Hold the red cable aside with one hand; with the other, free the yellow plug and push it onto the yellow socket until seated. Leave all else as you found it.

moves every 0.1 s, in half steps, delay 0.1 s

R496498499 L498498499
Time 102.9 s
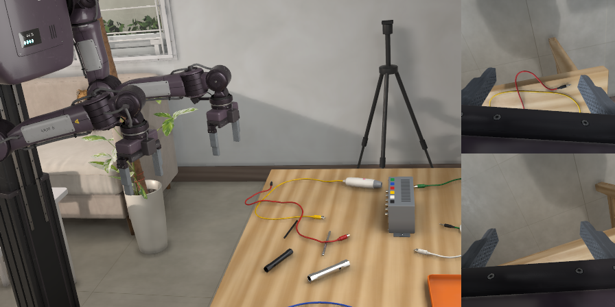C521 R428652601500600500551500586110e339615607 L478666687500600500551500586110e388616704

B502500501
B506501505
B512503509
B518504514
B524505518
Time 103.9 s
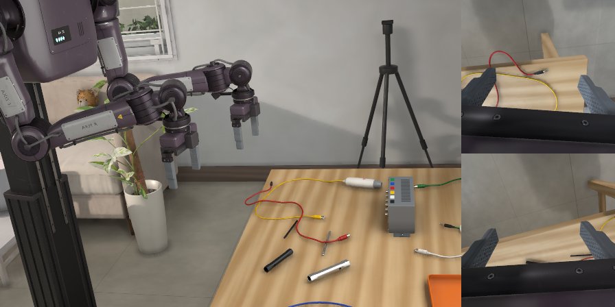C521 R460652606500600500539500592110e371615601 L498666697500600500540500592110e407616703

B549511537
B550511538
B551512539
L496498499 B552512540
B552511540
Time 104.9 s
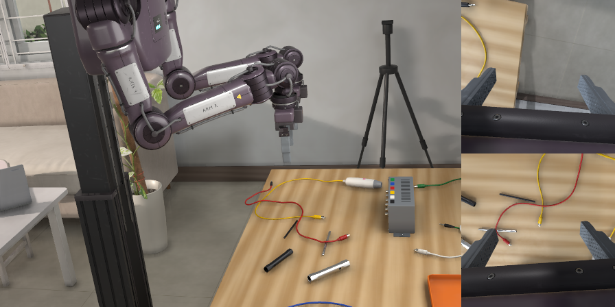C521 R524653631500600500513500599110e436615601 L535666729500600500513500599110e445616709

B537508528
B532507525
B527506521
B521504516
B516503512
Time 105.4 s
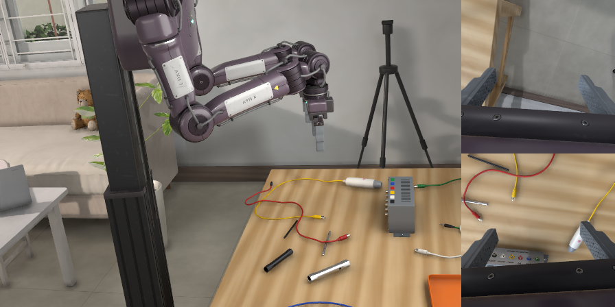C521 R545653644500600500502500600110e464615606 L546666743500600500503500600110e460616714

B510502507
hold
hold
hold
R492508492501504498500 L495502482499506498460
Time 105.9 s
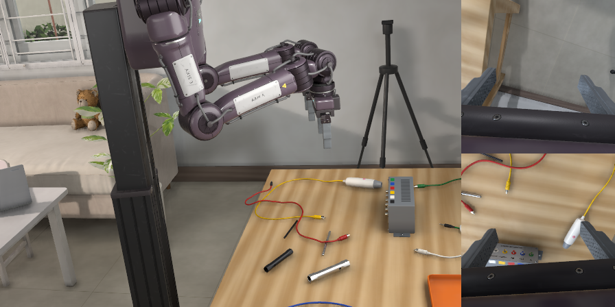C521 R547652646500600500501500600110e467615607 L547666745500600500502500600110e462616715

R490522483499508496500 L493508463499512498460
R479540470499512496500 L488514437497520495460
R470552459500516494500 L483518417496526493500
R462562450499520489500 L477520401494530490500
R459566445497524489500 L476520396494532490460
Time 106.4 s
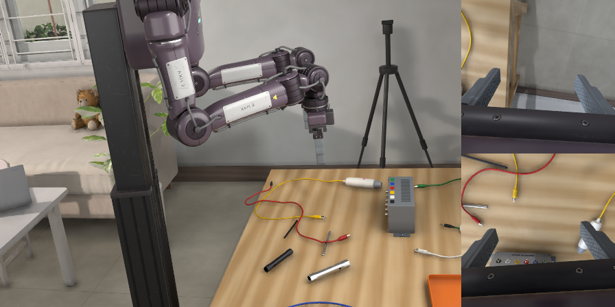C521 R542662639504600499512501599110e460616601 L545670730504600497519503598091e456616710

R459568445497524489500 L476522396494534490460
R462568448499522489500 L479524395492534490470
R465564453499520489500 L479524395492532490500
R468558456498520491500 L478522397492534490500
R476542467498516493500 L476522396494534490500
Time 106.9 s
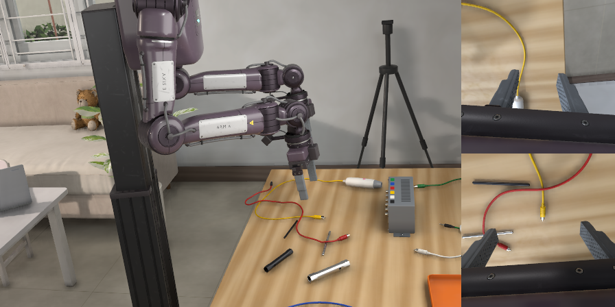C521 R532681625514599495533501594110e446615588 L538676701511599488549505587043e443615704

R483526479499510496500 L476524396494532490500
R490512491 L476524398492532490500
L476522396492534490500
L476522396494534490500
L476524398494534492500
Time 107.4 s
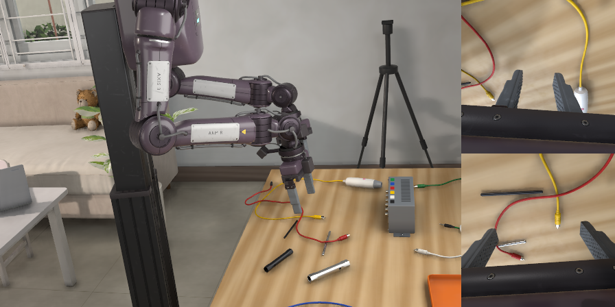C521 R529686621516599493539500592110e441614586 L532683672515597479574503567040e438614706

L477520403492532492500
L479518409494528490500
L483514433496522493500
L489508458497514495500
L494502478497508497500
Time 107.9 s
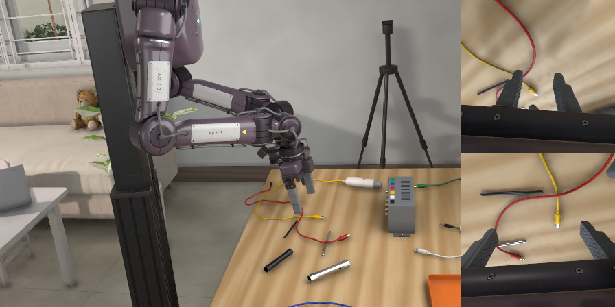C521 R529686621516599493539500592110e441614586 L527688649515594470589500545040e441615709

L497500495498502499500
Le497498489
hold
hold
hold
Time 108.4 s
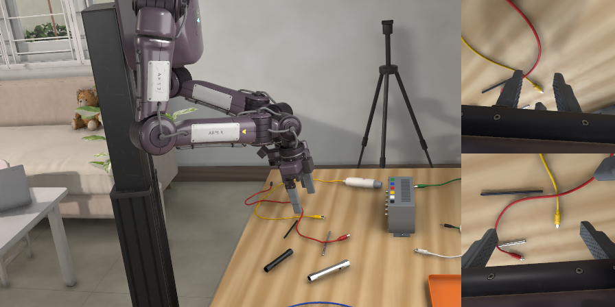C521 R529686621516599493539500592110e441614586 L526688647515594469590500544040e442615707

hold
hold
R499498504 L499498504
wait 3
R498500499500500500460 L498514499500498500484
R498498499500500500460 L497530497500494500500
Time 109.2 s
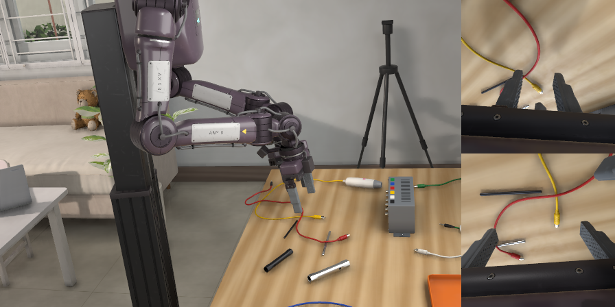C521 R529686621516599493539500592110e441614586 L526688647515594469590500544040e442615707

R498498501501500498460 L497544497500492500500
R498498501501500498460 L497550497500494500500
R498500499500500500460 L497544497500496500500
R498500499500500500466 L498530499
L500514500
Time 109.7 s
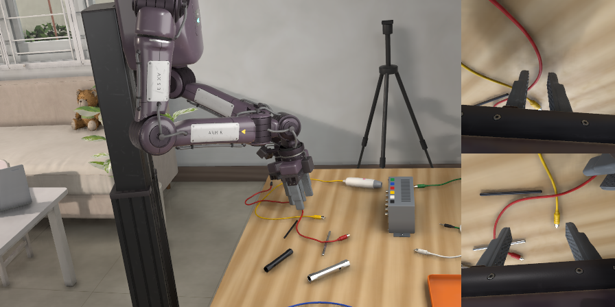C521 R529686621516598494539500592065e441614586 L526700646516594470588500548024e445615706

R498498501
hold
L498498501500500500476
hold
L498500501
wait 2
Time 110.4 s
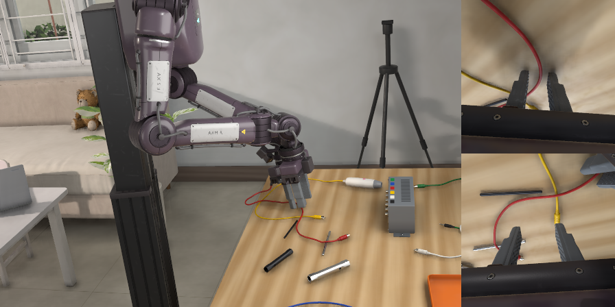C521 R529686621516598494539499592045e441614586 L526702646516594470587500549024e445615706

hold
hold
hold
hold
hold
hold
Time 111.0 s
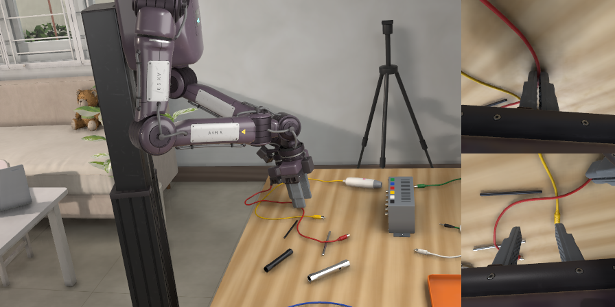C521 R529686621516598494539499592045e441614586 L526702646516594470587500549003e445615706

R499498502498500499481 L498484501
L498470501499502498500
R498500499500500500500 L497462505495510497500
L495460511492518498500
L496466515490522497500
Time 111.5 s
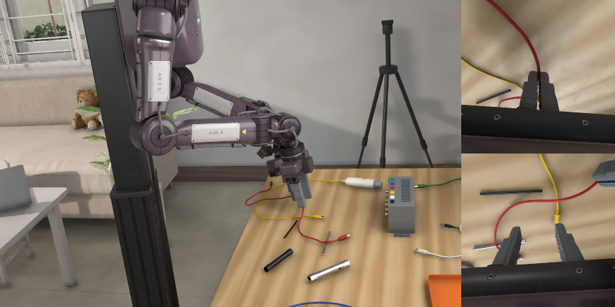C521 R529686621516598493539500592041e441614585 L526695647516593467590500544003e443615707

R499498502 L496474515490524497500
R509502506 L496480515490524497500
R520508512 L496480514490524497500
R531514517 L494480513490524497500
R538516519 L494480513490522497500
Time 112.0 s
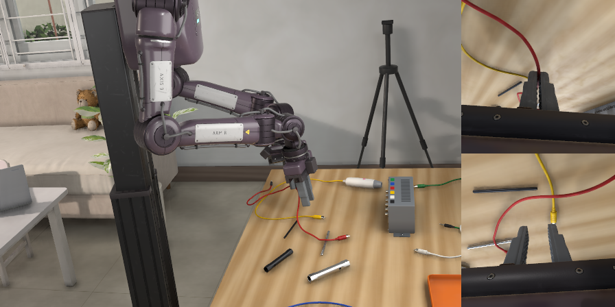C521 R532688623516598493539500592026e444614587 L525688651510589456597500523003e440614705

R535514518 L494484513492518498500e507498475
R524510513 L495490509494512498500
R511504507 L495494503496506499500
hold
hold
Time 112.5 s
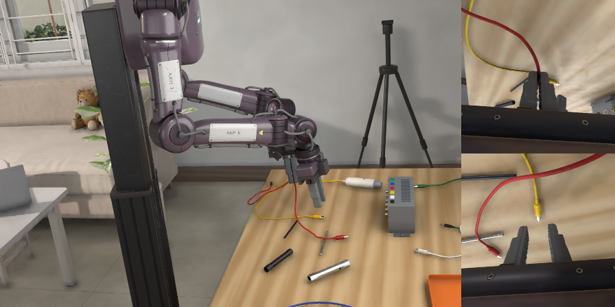C521 R540691626516598493539500592026e451616591 L524686653506586450599500511003e441614701

hold
hold
hold
R498500499 L500500500
R499500498
hold
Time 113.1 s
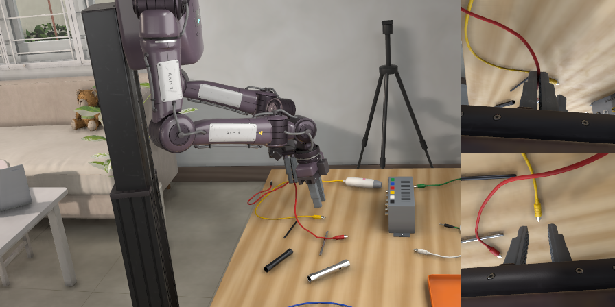C521 R540691626516598493539500592026e451616591 L524686653506586450599500511003e441614701

L498498499
hold
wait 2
R498500501
R497512503
R495528505
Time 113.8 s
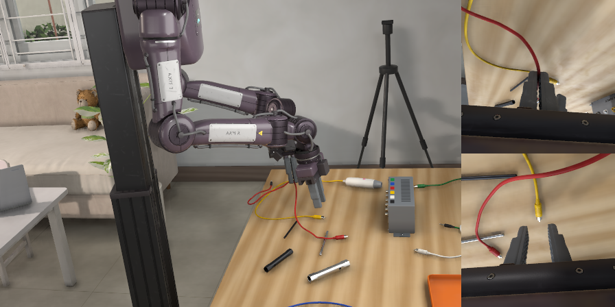C521 R539691626516598493539500592026e451616591 L524685653506586450599500511003e441614701

R492538506
R490540508
R490534506
R491524504500500500500
R493510502
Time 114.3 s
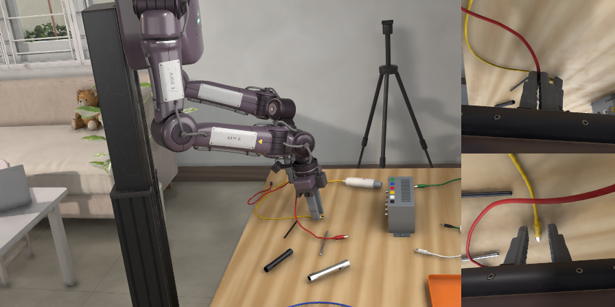C521 R537702627516598493539500592026e452616594 L524686653506586450599500511003e441614701

R496502501
hold
R498498499500500500474
hold
hold
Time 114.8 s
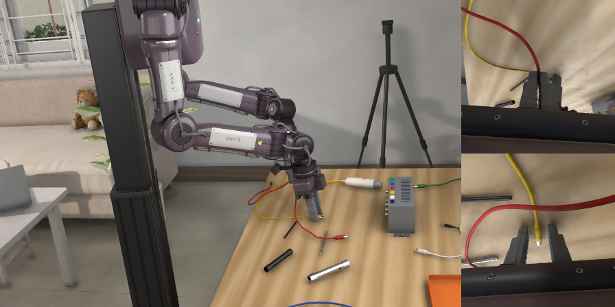C521 R537702627516599493539500592026e452616594 L524686653506586450599500511003e441614701

hold
hold
hold
hold
hold
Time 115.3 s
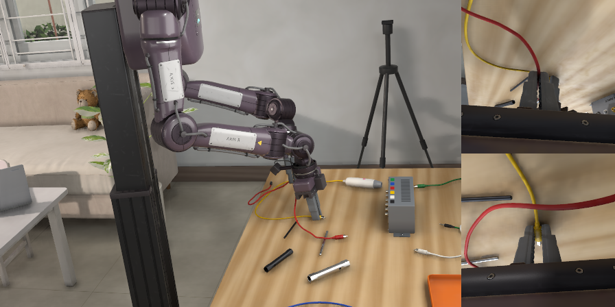C521 R537702627516599493539500592009e452616594 L524686653506586450599500511003e441614701

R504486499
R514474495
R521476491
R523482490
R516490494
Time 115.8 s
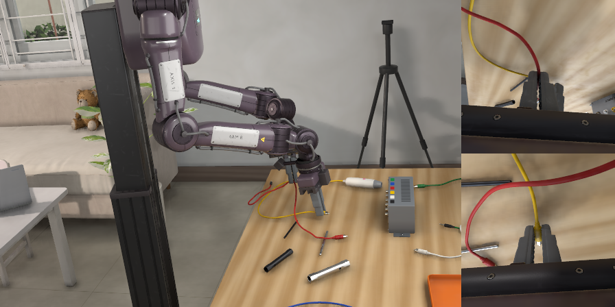C521 R541697626516599493539500592009e454616594 L524686653506586450599500511003e441614701

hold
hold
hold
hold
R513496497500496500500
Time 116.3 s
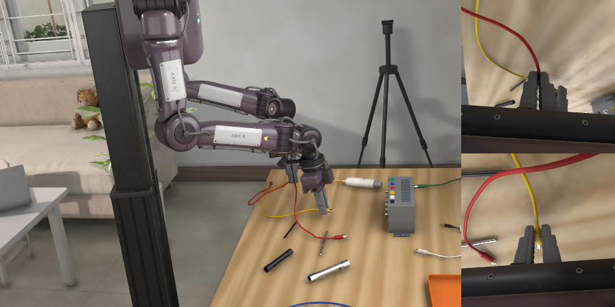C521 R542697625516599493539500592009e454616594 L524685653506586450599500511003e441614701

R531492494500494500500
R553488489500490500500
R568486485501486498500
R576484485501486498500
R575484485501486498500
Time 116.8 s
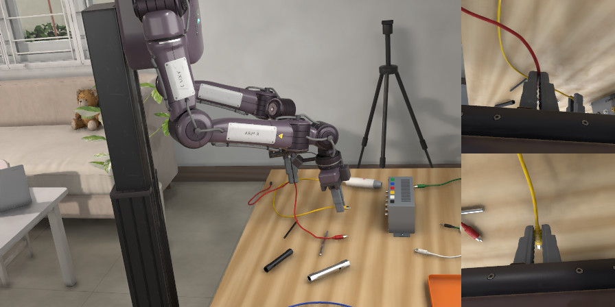C521 R555695622517598495530500595009e462616596 L524686653506587450599500511003e441614701

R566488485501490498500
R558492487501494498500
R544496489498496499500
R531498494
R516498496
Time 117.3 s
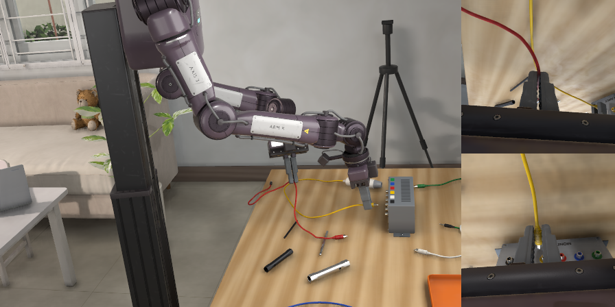C521 R572693618517598495523500597009e478612599 L524686653506587450599500511003e441614701

R504498499
hold
hold
hold
R501500504
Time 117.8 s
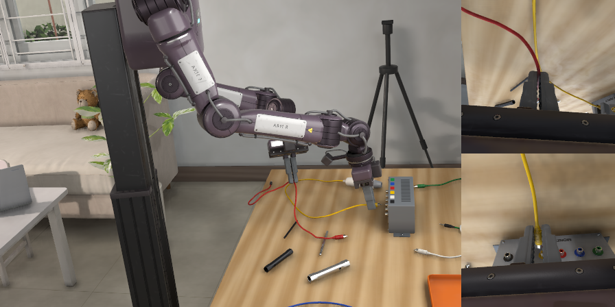C521 R573693618518598495524500597009e479612599 L524685653506586450599500511003e441614701

R504502507
hold
R499498502502500499500
hold
R498498499500500500500
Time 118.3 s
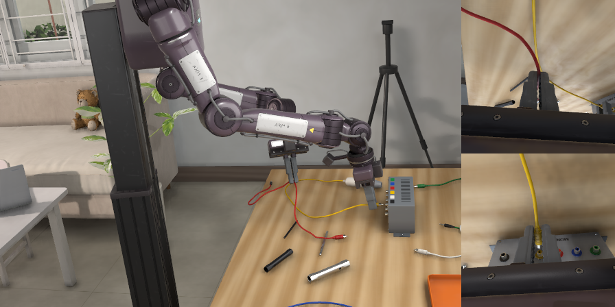C521 R574693619518598496524499597009e480612600 L524686653506586450599500511003e441614701

hold
hold
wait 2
R501496498
R505498497
R509498498
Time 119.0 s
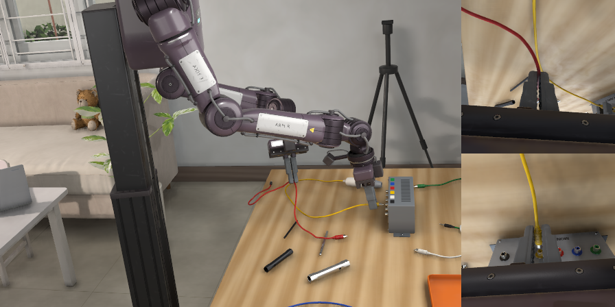C521 R575693619518598496524500597009e481611600 L524685653506586450599500511003e441614701

R511498499
R509498498
R507498498498500499500
R504498499
R502498499
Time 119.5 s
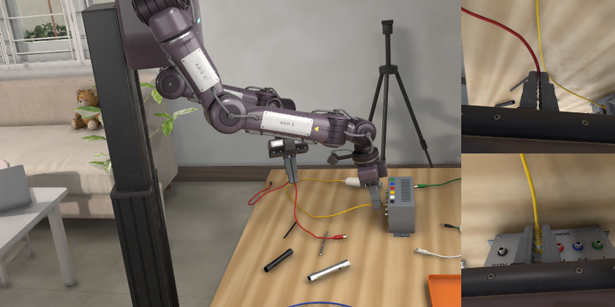C521 R577693618518598495524500597009e483610601 L524685653506586450599500511003e441614701

hold
hold
R509498498
R514498495
R520498495
R522498494501500498500
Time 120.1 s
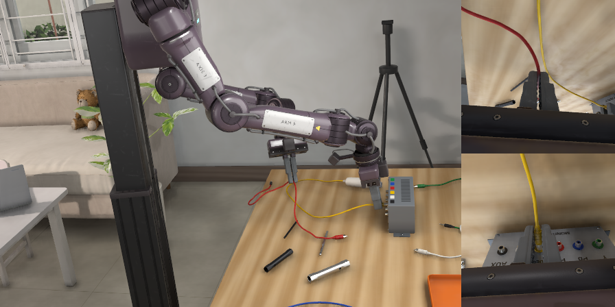C521 R577693618517598495523501597009e485609601 L524685653506586450599500511003e441614701

R520498495
hold
R509498498
R502498499
R496498501
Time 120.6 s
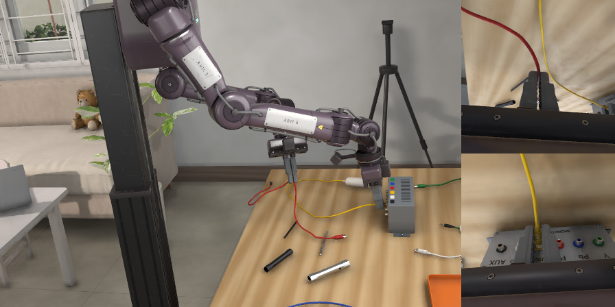C521 R578693618516599496523500597009e486609601 L524686653506586450599500511003e442614701

R491498502
R489498501
hold
hold
R493498502
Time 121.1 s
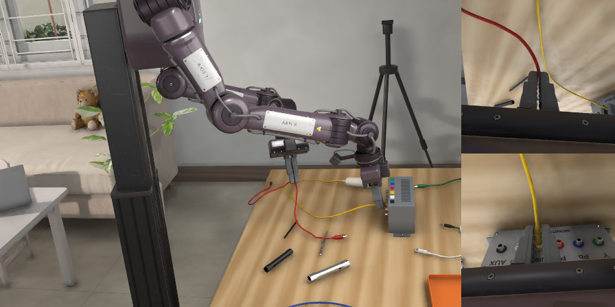C521 R578693618518598496523500597009e484610601 L525686653506587450599500511003e441614701

R494498500500500500510
hold
hold
hold
R498496501 L500500500
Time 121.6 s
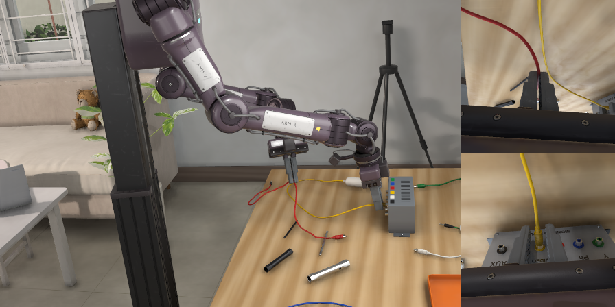C521 R578693618518598496523500597019e484610601 L524685653506586450599500511003e441614701

R496484501 L501504498502496501500
R491468502500500500531 L501508496504492501500
R481450495 L500512492506484502500
R472434488 L501516488510480503500
R465430482 L500518485510478503500
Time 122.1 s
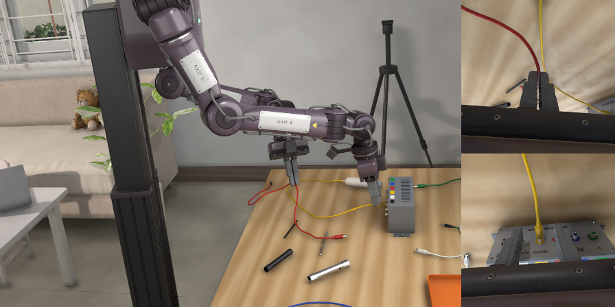C521 R575685618518598496523500597050e477613598 L525688651508588454598501519003e440614703

R465432478 L502520486510476503500
R471448478 L501522488510476503500
R479466484 L504520486510476503500
R489482493 L503522488510476503500
L503524490510480503500
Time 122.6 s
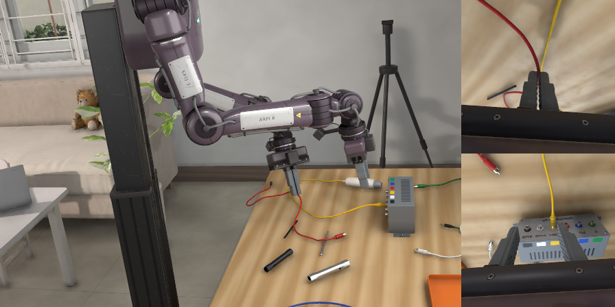C521 R568671613518598496523500597050e469615597 L525693648514592464592501539003e441615706

L500528494506486502500
L499526498502494499516
L496516499
L498504501500500500500
hold
